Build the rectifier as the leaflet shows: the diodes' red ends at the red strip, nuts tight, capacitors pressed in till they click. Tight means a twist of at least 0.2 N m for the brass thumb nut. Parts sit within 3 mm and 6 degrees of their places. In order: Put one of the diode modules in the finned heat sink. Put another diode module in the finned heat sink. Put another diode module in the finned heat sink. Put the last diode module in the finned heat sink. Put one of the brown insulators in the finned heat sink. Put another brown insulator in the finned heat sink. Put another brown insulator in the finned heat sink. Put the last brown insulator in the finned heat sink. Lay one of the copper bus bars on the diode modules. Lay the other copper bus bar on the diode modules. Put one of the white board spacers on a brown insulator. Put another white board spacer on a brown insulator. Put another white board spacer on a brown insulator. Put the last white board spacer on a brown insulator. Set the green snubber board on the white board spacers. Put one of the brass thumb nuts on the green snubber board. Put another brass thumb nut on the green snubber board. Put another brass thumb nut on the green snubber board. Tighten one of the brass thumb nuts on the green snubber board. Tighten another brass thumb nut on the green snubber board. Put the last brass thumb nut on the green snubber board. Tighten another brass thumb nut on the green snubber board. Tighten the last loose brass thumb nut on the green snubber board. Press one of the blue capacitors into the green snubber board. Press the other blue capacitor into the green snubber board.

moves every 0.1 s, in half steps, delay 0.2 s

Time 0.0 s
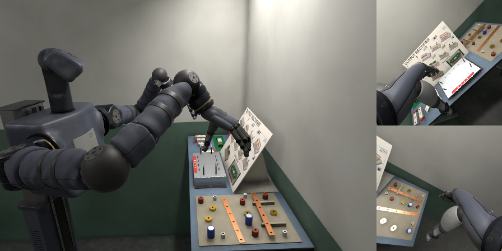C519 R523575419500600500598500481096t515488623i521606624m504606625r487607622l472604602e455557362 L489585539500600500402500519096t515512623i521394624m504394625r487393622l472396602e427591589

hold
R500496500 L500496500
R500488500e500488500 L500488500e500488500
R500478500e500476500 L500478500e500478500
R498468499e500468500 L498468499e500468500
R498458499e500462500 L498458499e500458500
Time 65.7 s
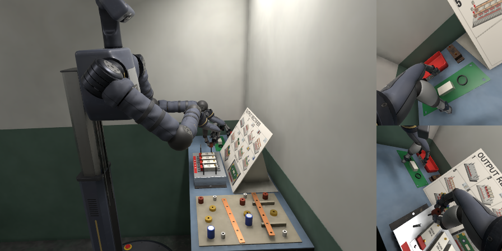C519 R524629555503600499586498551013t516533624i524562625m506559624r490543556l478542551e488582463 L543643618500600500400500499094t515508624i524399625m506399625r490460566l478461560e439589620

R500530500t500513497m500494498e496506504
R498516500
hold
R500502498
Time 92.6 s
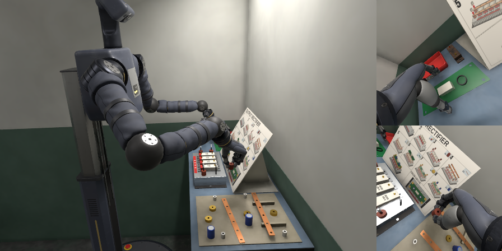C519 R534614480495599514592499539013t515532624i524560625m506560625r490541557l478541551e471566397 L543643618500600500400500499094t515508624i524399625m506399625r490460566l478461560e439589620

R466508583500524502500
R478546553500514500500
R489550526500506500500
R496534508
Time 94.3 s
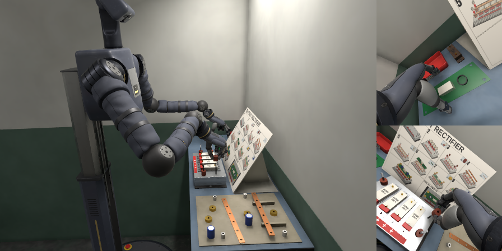C519 R525621501498599513598500519013t515532624i524560625m506560625r490543556l478542551e474580414 L543643618500600500400500499094t515508624i524399625m506399625r490460566l478461560e439589620

R500510500
R500510500
R500508500
hold
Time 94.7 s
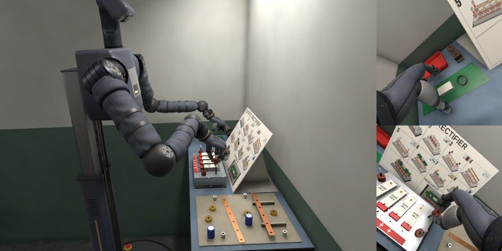C519 R525624501499599510598499518013t515532624i524560625m506560625r490543556l478542551e474580415 L543643618500600500400500499094t515508624i524399625m506399625r490460566l478461560e439589620

hold
hold
R500514500
R500532500
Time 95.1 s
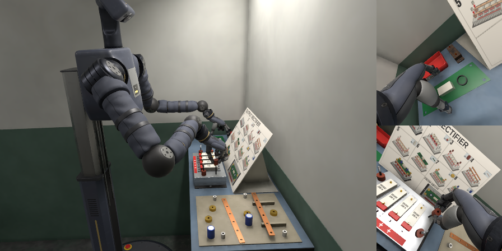C519 R525625501500599510598499518013t515532624i524560625m506560625r490543556l478542551e474581415 L543643618500600500400500499094t515508624i524399625m506399625r490460566l478461560e439589620

R498544500
R498548500
R500542500
R500532500
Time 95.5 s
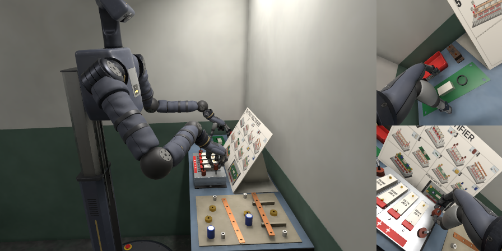C519 R525634501499599510598499518013t515532624i524560625m506560625r490543556l478542551e471584416 L543643618500600500400500499094t515508624i524399625m506399625r490460566l478461560e439589620

R500516500
R500504500
hold
hold
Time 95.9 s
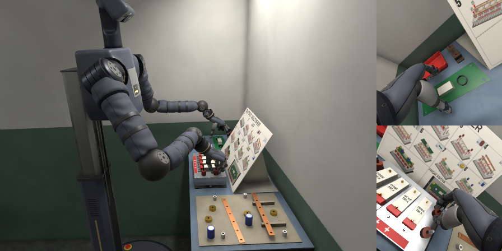C519 R525638501500599510598498518013t515532624i524560625m506560625r490543556l478542551e470585417 L543643618500600500400500499094t515508624i524399625m506399625r490460566l478461560e439589620

Rt501507498i499497499m500497499
R500498498t500499500i500499500m500499500
Rt500498500i500502500m500501500
Rt500498500i500503500m500503500
Rt500497500i500504500m500504500
R500498500t500495500i500505500m500507500r500499502l500499501
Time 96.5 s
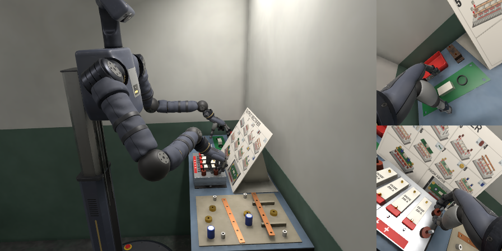C519 R525638501500599510598499518017t515529624i524562625m506561626r490543556l478542551e470585416 L543643618500600500400500499094t515508624i524399625m506399625r490460566l478461560e439589620

R500484500t500496500i500505500r500497503l501497503
R500468498r500499505l501498505e512486493
R509456486r500499503
R520454467498502500500r500500502l500500502
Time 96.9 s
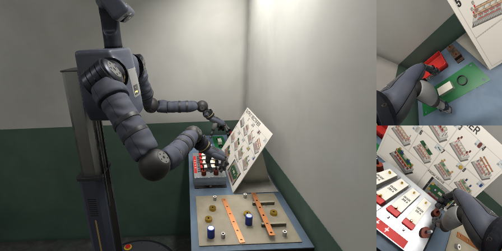C519 R525636501500599510598498518028t515525624i524568625m506568626r490541558l478539553e470585416 L543643618500600500400500499094t515508624i524399625m506399625r490460566l478461560e439589620

R539474436496506498500r500500502l500501503
R554500408496508498500r500500502
R561514397496508498500r500500502l501500503
R563518397494510498500r500500502l500500502e492466460
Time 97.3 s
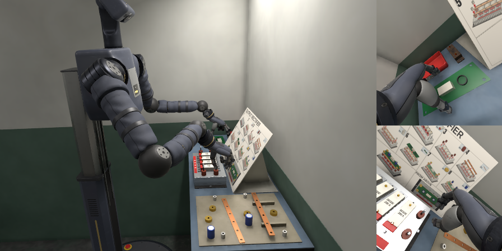C519 R532629491501600508599498515029t515525624i524569625m506569626r490541562l478539557e472579411 L543643618500600500400500499094t515508624i524399625m506399625r490460566l478461560e439589620

R563518397494510498500r500500502
R563518397494510498500r500500502l500500501
R563520399494510498500
R558522403496508498500r500499501
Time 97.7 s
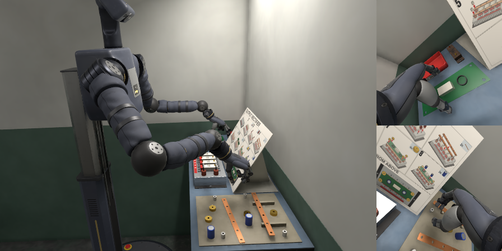C519 R546633467503600504600497508029t515525624i524569625m506569626r490541565l478540559e470572401 L543643618500600500400500499094t515508624i524399625m506399625r490460566l478461560e439589620

R550528414496506498500
R541532432496506498500
R526528459
R511522482498502500500e506500504
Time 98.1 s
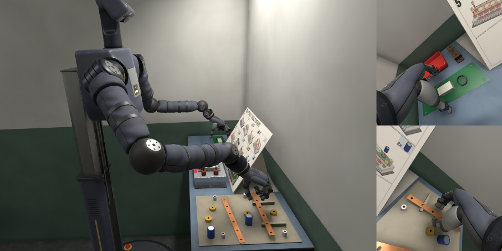C519 R558639447504600501600496503029t515525624i524569625m506569626r490540566l478539560e469569399 L543643618500600500400500499094t515508624i524399625m506399625r490460566l478461560e439589620

R502516494
R500508498
R500504500
hold
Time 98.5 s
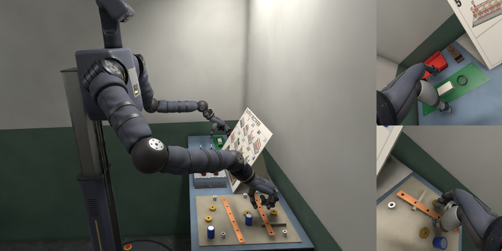C519 R560643443504600500600496501029t515525624i524569625m506569626r490540566l478539560e470569400 L543643618500600500400500499094t515508624i524399625m506399625r490460566l478461560e439589620

hold
R500510500
R500520500500502498500
R498520500
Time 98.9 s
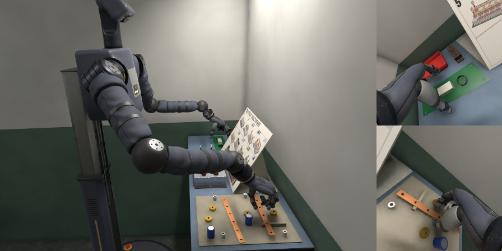C519 R561643443504600500600496501029t515525624i524569625m506569626r490540566l478539560e471570400 L543643618500600500400500499094t515508624i524399625m506399625r490460566l478461560e439589620

R500514500
R500512500
R500508500
R500504500
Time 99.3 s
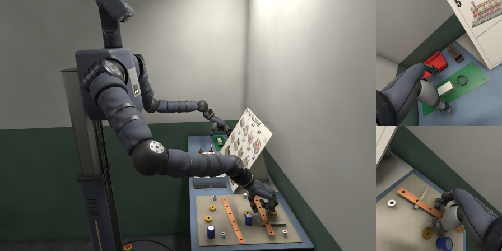C519 R561647443505600500600495500029t515525624i524569625m506569626r490540566l478539560e470572401 L543643618500600500400500499094t515508624i524399625m506399625r490460566l478461560e439589620

hold
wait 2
Rt500504500i500496500m500494500
hold
Rt500504500i500496500m500494500
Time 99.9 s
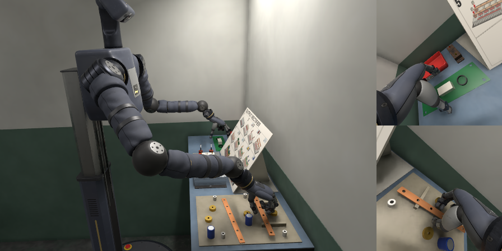C519 R561648443505600500600495500029t515525624i524569625m506569626r490540566l478539560e470572402 L543643618500600500400500499094t515508624i524399625m506399625r490460566l478461560e439589620

Rt500504500i500495500m500494500
Rt500504500m500494500
Ri500495500m500500499
Rt500499500i500495500m500501499
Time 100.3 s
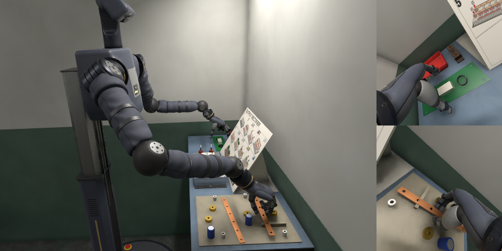C519 R561648443505600500600495500018t515529624i524564625m506562626r490540566l478539560e470572402 L543643618500600500400500499094t515508624i524399625m506399625r490460566l478461560e439589620

Rt500501500i500499500m500498499
Rt500506499i499498499m500495499l501500499
Rt501512497i499497498m500493498r500500497l501500497
Rt501515496i499495498m499493497
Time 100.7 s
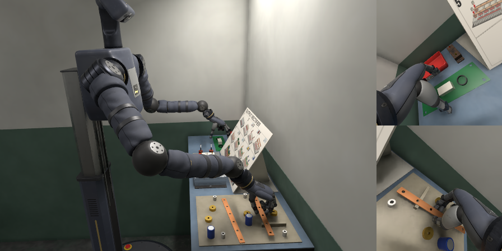C519 R561648443505600500600495500016t515529625i524560626m506561625r490540566l478539560e470572402 L543643618500600500400500499094t515508624i524399625m506399625r490460566l478461560e439589620

Rr500500497l501500497
Ri499495498m499492497r500500497l500500498
Rl500500498
R500498500r500500497l500500498
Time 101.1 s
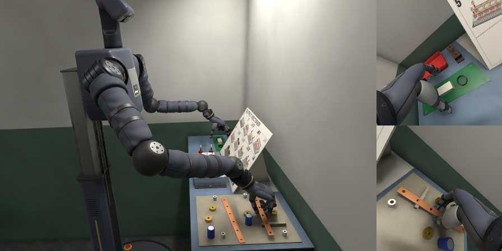C519 R561648443505600500600495500013t515531624i524560625m506560625r490540563l479539556e470572402 L543643618500600500400500499094t515508624i524399625m506399625r490460566l478461560e439589620

R500496500
R500494500i499495499r500501497l500501498
R500490500
R500490500
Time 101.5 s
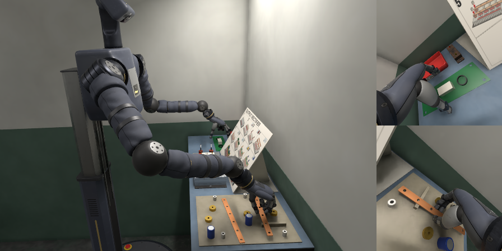C519 R561648443505600500600495500013t515531624i523560625m506559625r490540559l479540554e470572402 L543643618500600500400500499094t515508624i524399625m506399625r490460566l478461560e439589620

Rr500501498l500501498
hold
hold
R498480500r499502499
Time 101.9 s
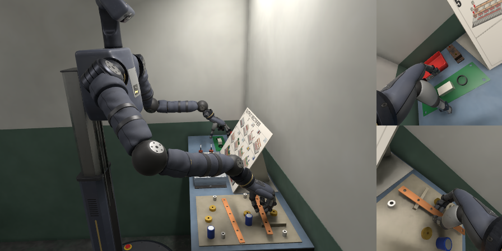C519 R561647443505600500600495500013t515531624i523560625m506559626r490541557l478541551e470572401 L543643618500600500400500499094t515508624i524399625m506399625r490460566l478461560e439589620

R498456500
R496428500
R490408504
R469404511e488456463
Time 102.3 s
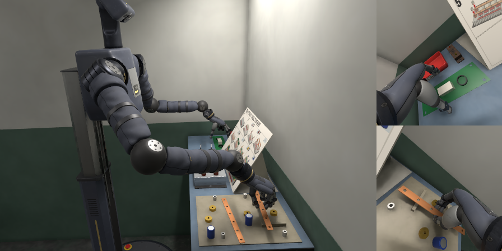C519 R560640443505600500600495500013t515531624i523560625m506559626r490543556l478541551e470570400 L543643618500600500400500499094t515508624i524399625m506399625r490460566l478461560e439589620

R447418526
R439454563
R441486601
R448500624
